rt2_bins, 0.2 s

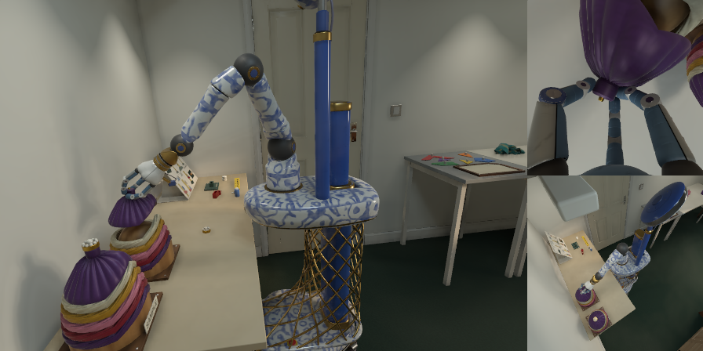R 619 147 302, 81 0 -59, 1 100 0, 24, tips 0 -40 148, 8 5 147, -9 4 147. Base. Camera 225 1066 610, -8 -95 -30, -99 10 -7

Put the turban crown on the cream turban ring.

0 128 130 120 128 128 128 239 128 128 128 128 128 128 128 128 128 128 128 128
